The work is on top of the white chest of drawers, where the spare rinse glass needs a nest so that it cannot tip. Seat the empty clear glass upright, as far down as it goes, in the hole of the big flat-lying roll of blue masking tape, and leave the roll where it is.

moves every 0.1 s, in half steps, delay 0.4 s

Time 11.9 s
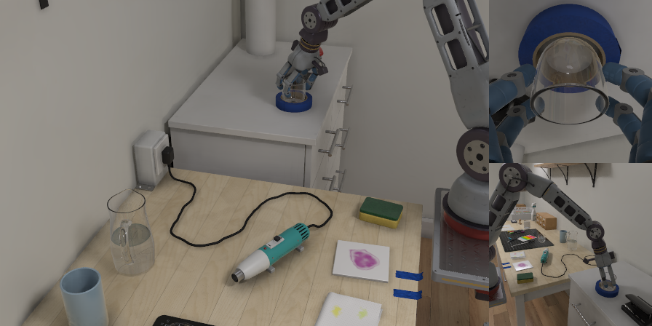C530 R536668666477593530422501437060t519461646i518537646m482535646r482463646e602562585

Rr500498500
Rm500501500
R500492500
R500478500
R502458499
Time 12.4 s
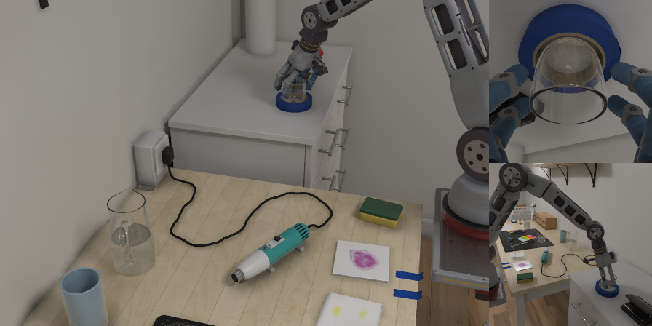C530 R536668666477593530422501437077t519453646i518546646m482546647r482453647e602562585

R503440497
R504420494
R507408491
R509410488
R509424488
R507450491
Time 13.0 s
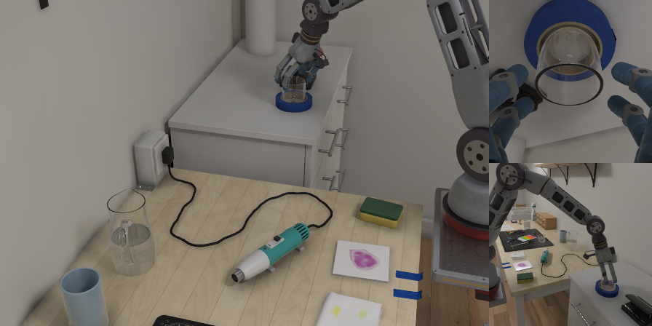C530 R536660666477593530422501437078t519453646i518547646m482547646r482453647e604560582

R505476496
R500496500
hold
hold
R500500500
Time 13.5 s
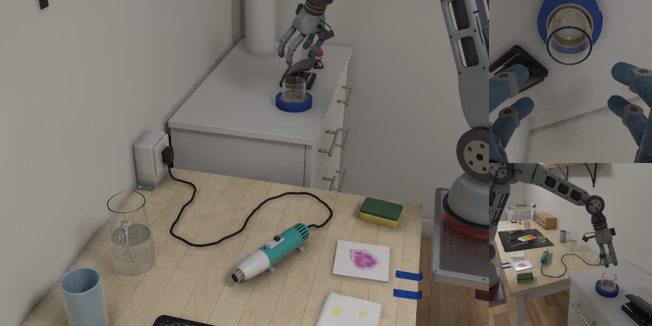C530 R538641663477593530422501437078t519453646i518547646m482547646r482453647e610555575

hold
hold
hold
hold
hold
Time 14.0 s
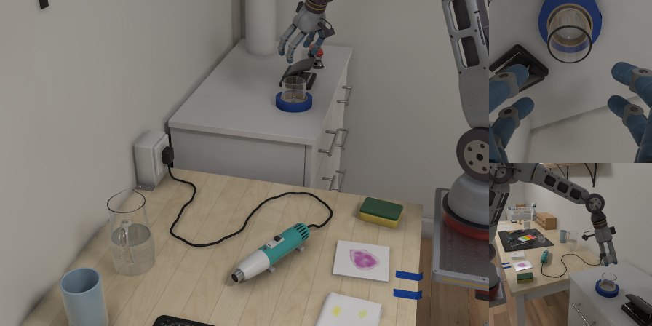C530 R538639663477593530422501437078t519453646i518547646m482547646r482453647e610555575

hold
hold
hold
hold
hold
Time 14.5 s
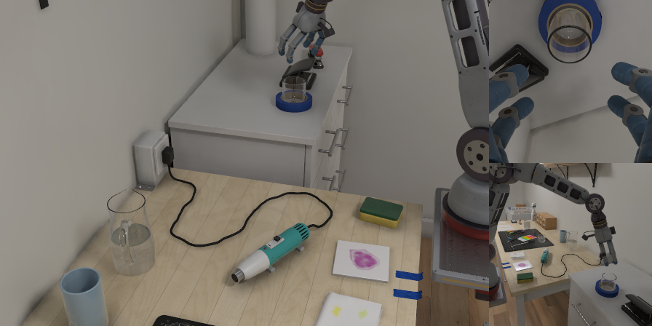C530 R538639663477593530422501437078t519453646i518547646m482547646r482453647e610555575

done
